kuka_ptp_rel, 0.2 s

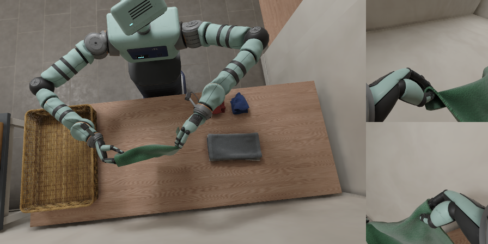R joints 82 74 -61 103 34 -2 155, 606 -114 416, 12 99 7, 99 -12 1, 0, tips 13 35 103, 18 46 105, 3 46 104. L joints 131 79 -98 104 46 -12 82, 596 114 516, 64 -50 -58, -46 35 -81, 0, tips 14 -35 103, 19 -48 105, 3 -47 104. Torso joints 214. Base. Camera 659 128 1186, -20 1 -98, 10 99 -1

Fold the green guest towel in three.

R: PTP_REL {A1 8.83, A2 1.41, A3 -7.17, A4 0.72, A5 8.35, A6 -4.77, A7 -3.74}
L: PTP_REL {A1 1.28, A2 0.68, A3 -2.49, A4 -0.59, A5 1.08, A6 0.77, A7 -1.41}
